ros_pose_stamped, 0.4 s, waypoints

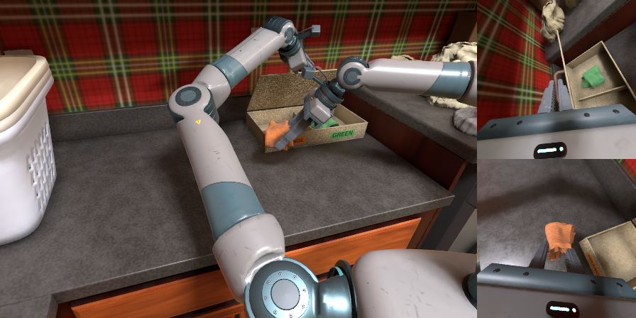R 564 241 109, 6 58 -81, 100 -7 2, 36. L 860 151 241, 69 -48 -54, -71 -31 -64, 9. Base. Camera -167 284 524, 83 9 -55, 12 -99 2
right_pose: {position: {x: 0.5639, y: 0.2412, z: 0.1091}, orientation: {x: -0.694, y: -0.651, z: -0.231, w: 0.202}}
right_gripper: {position: 0.0360}
left_pose: {position: {x: 0.8600, y: 0.1511, z: 0.2410}, orientation: {x: -0.652, y: 0.586, z: -0.477, w: 0.059}}
left_gripper: {position: 0.0093}
base: {forward: 0.0000, left: 0.0000, turn_left: 0.000}

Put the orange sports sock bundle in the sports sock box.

right_pose: {position: {x: 0.6597, y: 0.1792, z: 0.1121}, orientation: {x: -0.770, y: -0.537, z: -0.286, w: 0.193}}
right_gripper: {position: 0.0351}
left_pose: {position: {x: 0.8594, y: 0.1507, z: 0.2409}, orientation: {x: -0.654, y: 0.585, z: -0.476, w: 0.056}}
left_gripper: {position: 0.0000}
base: {forward: 0.0001, left: 0.0009, turn_left: -0.001}
